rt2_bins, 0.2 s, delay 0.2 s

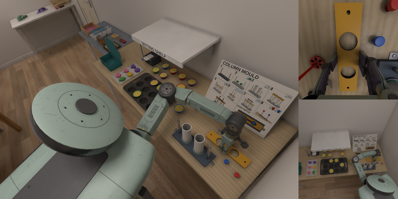R 552 -364 839, 0 0 -100, -94 34 0, 58. Base. Camera 51 -365 1764, 49 48 -73, 54 -82 -18

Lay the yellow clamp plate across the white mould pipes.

0 128 128 143 128 128 128 153 128 128 128
